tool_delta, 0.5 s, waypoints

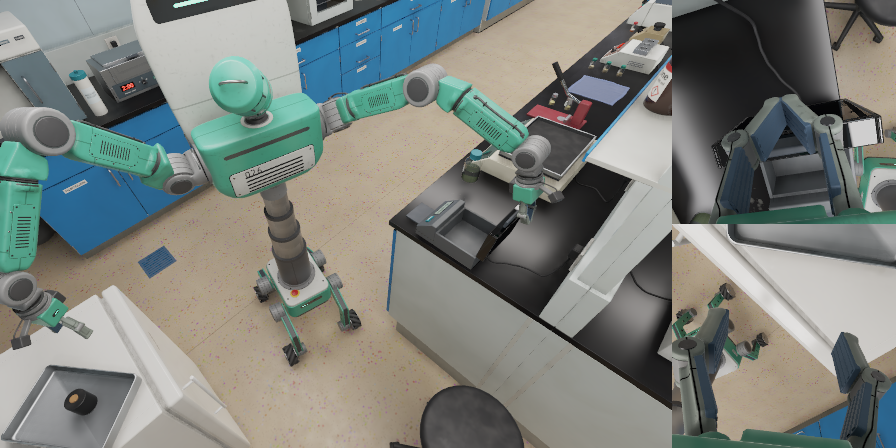R -738 811 389, 0 100 0, -98 0 19, 80. L 506 792 685, 19 96 -20, -74 1 -67, 0. Base. Camera 1041, -5 75 66, 100 7 0

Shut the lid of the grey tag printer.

R499500499 L431499531500501500500 B500500500
